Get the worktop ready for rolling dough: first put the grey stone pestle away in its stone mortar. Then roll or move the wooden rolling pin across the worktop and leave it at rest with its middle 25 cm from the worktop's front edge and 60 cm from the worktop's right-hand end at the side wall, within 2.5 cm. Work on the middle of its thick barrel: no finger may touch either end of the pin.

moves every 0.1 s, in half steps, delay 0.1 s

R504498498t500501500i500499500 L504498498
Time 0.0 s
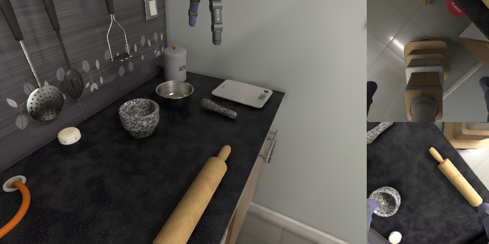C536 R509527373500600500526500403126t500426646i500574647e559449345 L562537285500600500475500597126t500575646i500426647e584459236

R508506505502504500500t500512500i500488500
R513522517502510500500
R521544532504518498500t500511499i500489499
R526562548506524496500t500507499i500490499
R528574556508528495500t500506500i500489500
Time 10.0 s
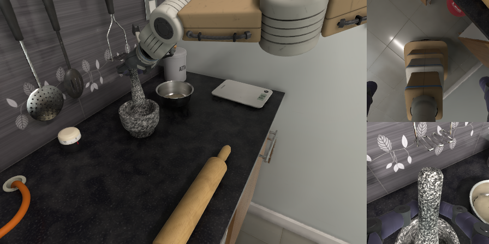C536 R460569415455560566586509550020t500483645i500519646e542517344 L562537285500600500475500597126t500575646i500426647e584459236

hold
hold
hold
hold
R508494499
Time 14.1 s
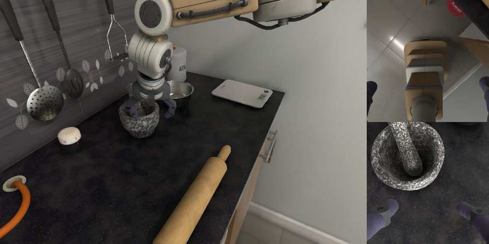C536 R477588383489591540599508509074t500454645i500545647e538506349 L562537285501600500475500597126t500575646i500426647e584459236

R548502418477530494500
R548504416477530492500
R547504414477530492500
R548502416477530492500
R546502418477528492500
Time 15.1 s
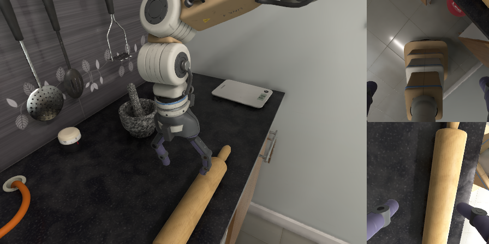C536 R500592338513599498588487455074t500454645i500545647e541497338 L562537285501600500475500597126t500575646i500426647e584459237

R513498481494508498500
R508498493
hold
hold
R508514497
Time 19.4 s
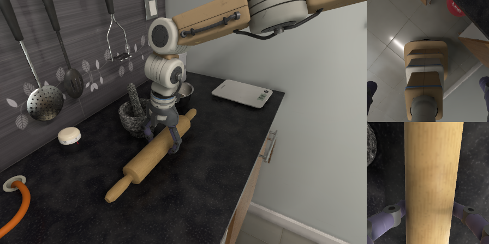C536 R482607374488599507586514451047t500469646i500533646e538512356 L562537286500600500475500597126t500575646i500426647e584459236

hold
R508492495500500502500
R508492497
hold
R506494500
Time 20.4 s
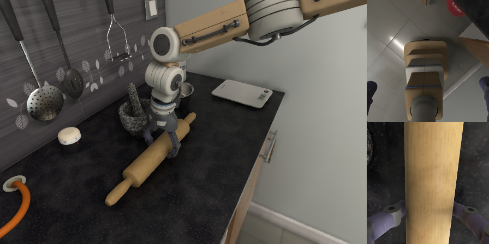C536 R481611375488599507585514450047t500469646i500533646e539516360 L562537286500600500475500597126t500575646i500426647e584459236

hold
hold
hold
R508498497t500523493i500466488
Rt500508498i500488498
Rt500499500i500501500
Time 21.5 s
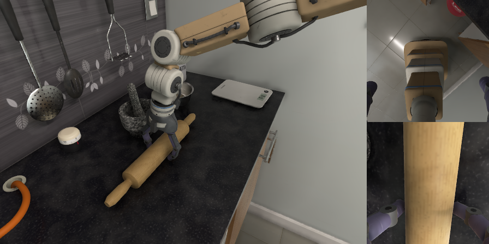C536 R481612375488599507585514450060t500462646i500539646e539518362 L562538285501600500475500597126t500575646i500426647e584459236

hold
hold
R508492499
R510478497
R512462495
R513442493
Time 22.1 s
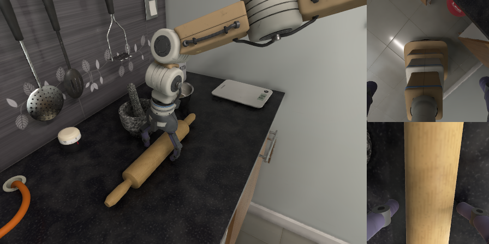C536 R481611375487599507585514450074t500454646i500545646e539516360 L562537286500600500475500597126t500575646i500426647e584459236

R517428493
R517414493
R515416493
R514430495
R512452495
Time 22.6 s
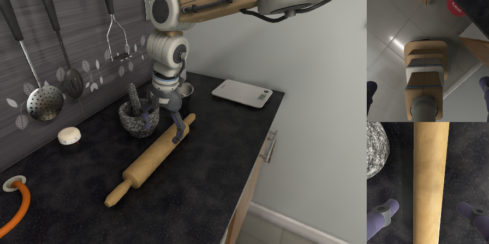C536 R484592373487599507585515450074t500454646i500545646e539502346 L563537285501600500475500597126t500575646i500426647e584459236

R508474497
hold
hold
hold
hold
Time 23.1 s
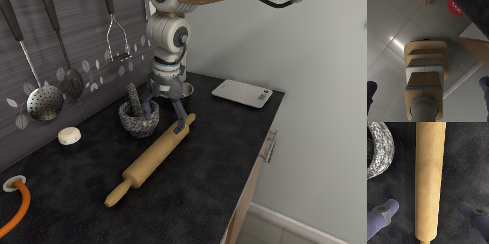C536 R484586373487599507585514450074t500454646i500545646e539498344 L562537285501600500475500597126t500575646i500426647e584459237

hold
R504498496
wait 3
R506496500
hold
hold
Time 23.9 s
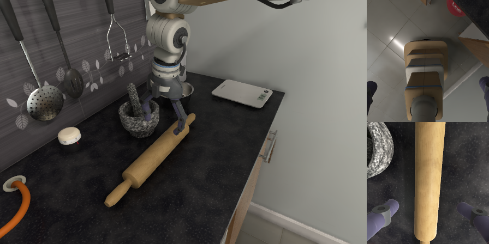C536 R484586373488599507585514450074t500454646i500545646e539498344 L562537285500600500475500597126t500575646i500426647e584459236

hold
hold
hold
hold
hold
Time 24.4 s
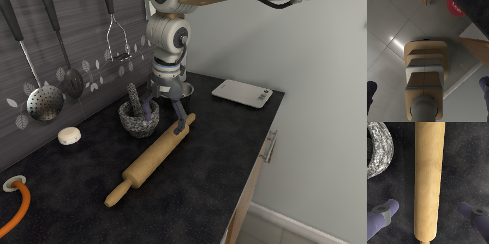C536 R485586373488599507585514450074t500454646i500545646e539498344 L562537285500600500475500597126t500575646i500426647e584459236

hold
hold
hold
hold
hold
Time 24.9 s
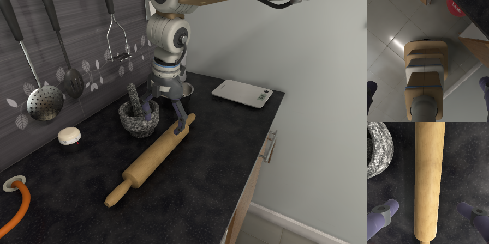C536 R485586373488599507585514450074t500454646i500545646e539498344 L562537285500600500475500597126t500575646i500426647e584459236

done
